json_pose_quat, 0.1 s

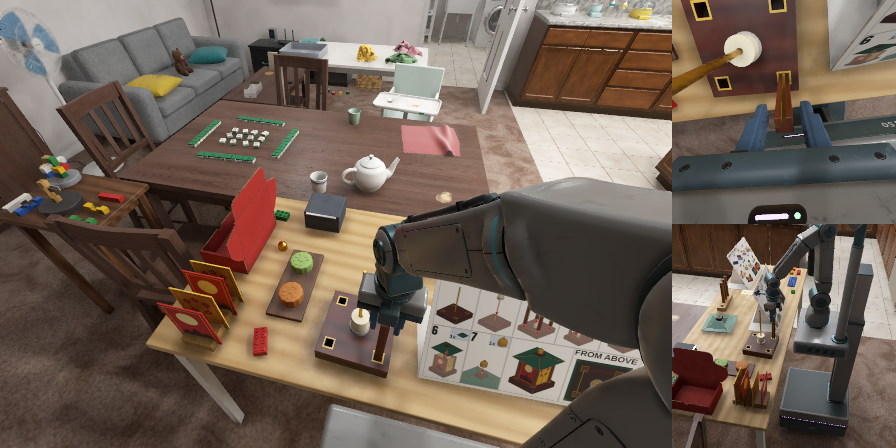R 300 139 183, -1 0 -100, -6 -100 0, 34. Base. Camera 4 169 725, 70 16 -69, 23 -97 0
{"arm": {"position": [0.300, 0.139, 0.183], "rotation": [0.000, -1.000, 0.030, 0.005], "gripper": 0.034}, "base": [0.000, 0.000, 0.000]}

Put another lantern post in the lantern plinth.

{"arm": {"position": [0.300, 0.139, 0.202]}}
